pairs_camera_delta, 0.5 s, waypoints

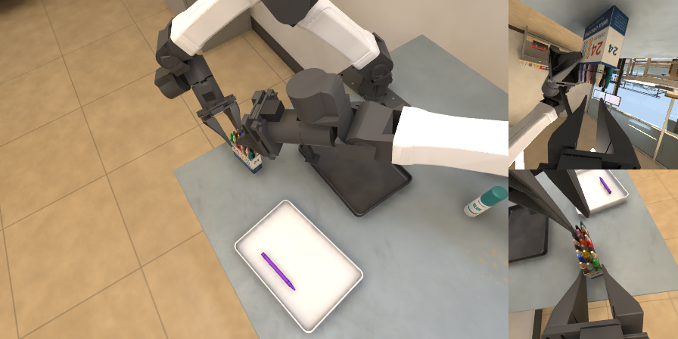R -42 -69 665, 44 85 28, -85 50 -15, 29. L -19 -63 585, -84 -12 53, -36 86 -37, 22. Camera 604, -11 -46 -88

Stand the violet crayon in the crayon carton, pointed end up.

R: position x=+0 y=+0 z=+0 rotation rx=+0.0 ry=+0.0 rz=+0.1 grip=-1 | L: position x=+20 y=+56 z=-48 rotation rx=+25.1 ry=+9.0 rz=-27.3
